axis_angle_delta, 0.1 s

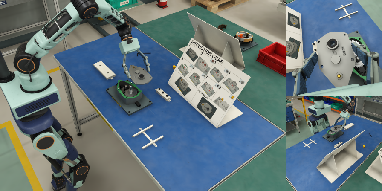R 525 -157 147, -8 -67 -73, -99 11 0, 104. Base. Camera -128 -1152 1057, 42 61 -67, 82 -57 -1

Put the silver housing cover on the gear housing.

position: 0.8 0.8 -0.6; rotation: -0.35 0.05 0.94 6.4; gripper: 9.5
base: 0.0 0.0 0.0
